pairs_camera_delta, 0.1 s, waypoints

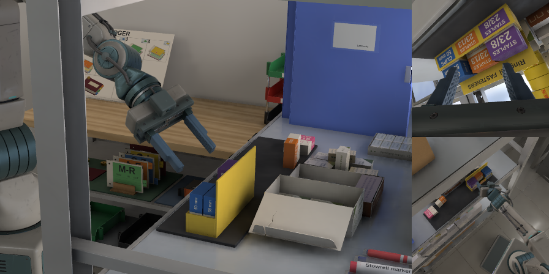R -22 30 1160, 61 73 -30, 77 -46 45, 59. Base. Camera 498, 2 -95 -33

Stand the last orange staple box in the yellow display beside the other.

position x=+14 y=-12 z=+23 rotation rx=+7.1 ry=+4.7 rz=+5.2 | base forward=+0 left=+0 turn_left=+0.0
